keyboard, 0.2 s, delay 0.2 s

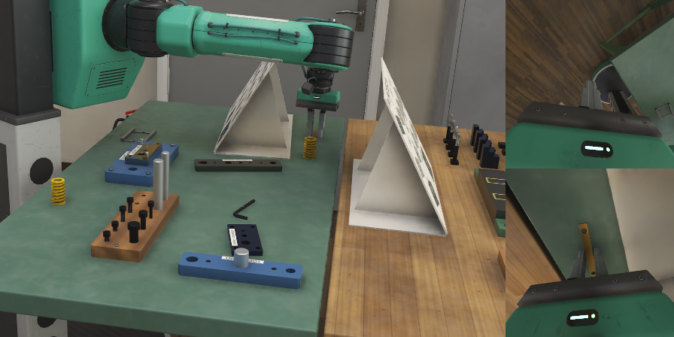R 202 570 1912, 0 100 0, -96 0 27, 17. L -359 400 2278, 0 100 0, 56 0 -83, 0. Base. Camera 582, 2 34 94, 100 -5 0

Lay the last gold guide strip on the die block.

R> r9 x16
